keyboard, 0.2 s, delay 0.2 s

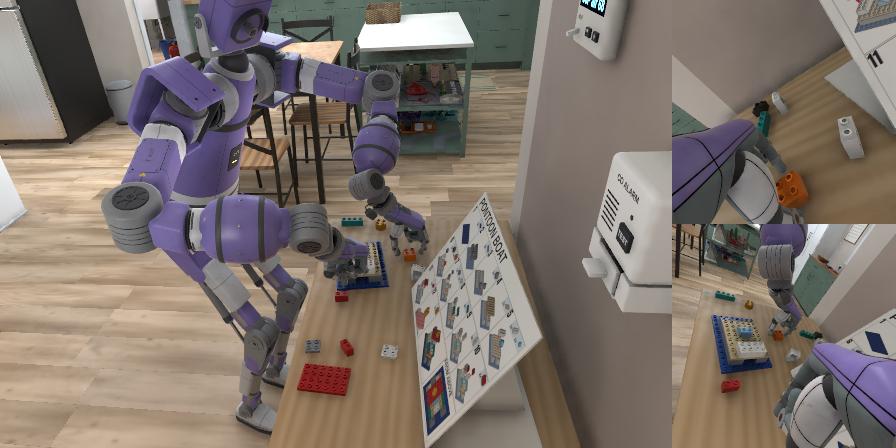R -26 627 793, -5 100 5, 69 0 72, 0, tips 21 44 80, 17 48 124, 6 43 74, -10 40 66. L 141 739 1048, 0 100 0, -100 0 -2, 29, tips 15 -16 124, 15 -77 125, 6 -43 74, -10 -40 66. Base. Camera 761, -4 52 85, 100 7 0

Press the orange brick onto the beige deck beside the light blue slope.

L> x8 thumb 0 -5 0 index 0 4 0
